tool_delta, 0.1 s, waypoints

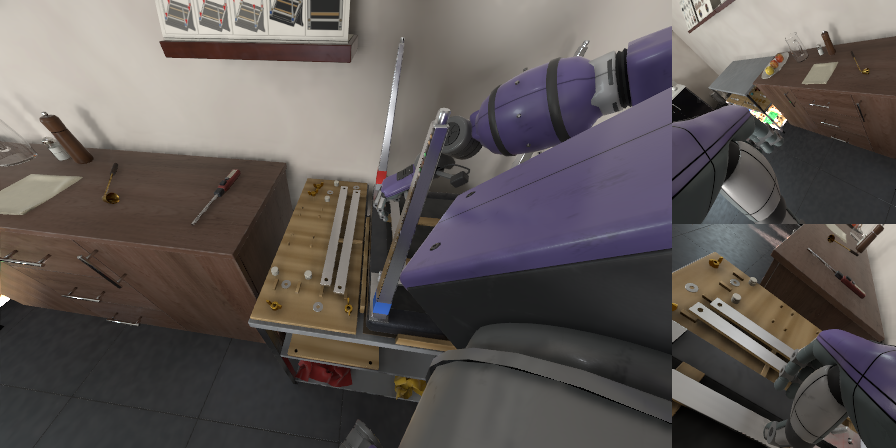R 153 394 425, 12 99 2, -97 12 19, 34, tips 15 22 125, 23 71 125, 6 71 126, -10 40 66. L -518 -58 -178, 0 100 0, 77 0 -64, 96, tips 15 12 123, 21 -106 124, 4 -106 125, -13 -107 122. Base. Head -50 45. Camera 522, 0 71 71, 100 0 0

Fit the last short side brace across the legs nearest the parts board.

R508491506493498495500t500500500i500501500r500500500 L500500499500500500500 B500500500
